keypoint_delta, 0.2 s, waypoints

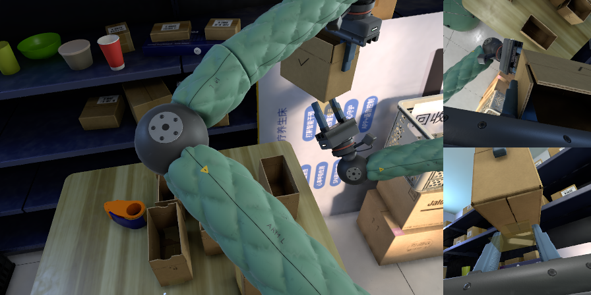R 238 538 718, -36 -73 58, 85 0 52, 48. L 260 403 682, 0 100 0, -51 0 86, 2. Camera 979, -6 69 72, 100 9 0

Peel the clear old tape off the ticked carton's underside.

R480563532510499503493500493 L499500501503500496498500503
